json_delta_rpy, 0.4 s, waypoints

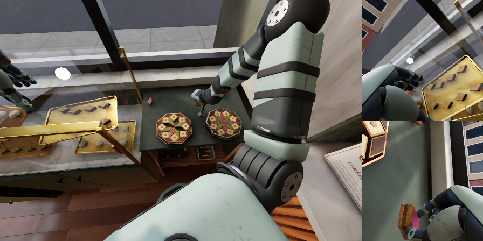R 463 -351 64, 10 -37 -92, 97 25 0, 11, tips 13 22 104, 13 54 105, 6 36 58, -8 35 51. L 471 166 393, 0 0 -100, -100 0 0, 81, tips 13 10 103, 18 -89 104, 3 -89 105, -11 -90 102. Base. Head -30 58. Camera 113 -36 616, 46 -26 -85, -50 -87 0

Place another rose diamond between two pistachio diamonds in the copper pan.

{"right": {"position": {"x": -46.7, "y": 114.6, "z": -0.1}, "rotation": {"roll": 0.6, "pitch": -0.6, "yaw": -19.9}, "grip": 0.00, "thumb": {"thumb_x": 0.1, "thumb_y": 4.1, "thumb_z": -0.9}, "index": {"index_x": 0.4, "index_y": -4.2, "index_z": -0.9}, "middle": {"middle_x": -0.1, "middle_y": 0.0, "middle_z": 0.1}, "ring": {"ring_x": 0.0, "ring_y": -0.5, "ring_z": 0.3}}, "left": {"position": {"x": 0.4, "y": 0.9, "z": -0.4}, "rotation": {"roll": -0.1, "pitch": 0.0, "yaw": 0.0}}, "base": {"forward": 0.1, "left": 0.1, "turn_left": 0.0}}
